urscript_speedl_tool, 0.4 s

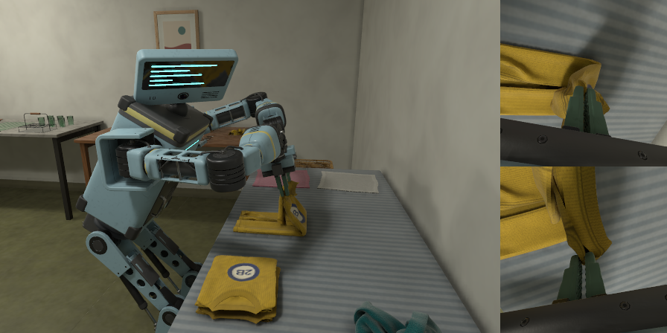R 115 443 1158, 24 97 -4, 96 -24 -15, 7. L 139 443 1307, 25 97 -4, 96 -25 -15, 4. Base. Camera 1388, 0 29 96, 100 1 0

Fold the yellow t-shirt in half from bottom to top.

speedl(in_tool([0.000, 0.000, 0.000, 0.00, 0.00, 0.00]), a=5) # right
rq_move(237) # right
speedl(in_tool([0.001, 0.000, 0.000, 0.00, 0.00, 0.00]), a=5) # left
rq_move(253) # left
set_base([-0.033, 0.003, 0.000])
